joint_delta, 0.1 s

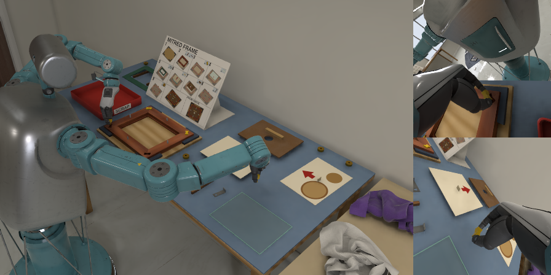R joints 117 80 -90 61 115 -70 -46, 560 -592 80, 3 2 -100, 92 40 4, 9, tips 16 30 124, 16 64 125, 7 45 63. L joints 123 37 -101 114 134 -67 -69, 396 76 62, 0 0 -100, 71 70 0, 10, tips 15 -29 124, 16 -63 125, 7 -45 63. Torso joints 126. Base. Camera -271 -1218 973, 56 59 -58, 73 -69 0

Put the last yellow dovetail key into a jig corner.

R484533520612536463444491t501512497i502488497m500500500 L494499498502493505500490t502487497i502512497m500500500 B500500500
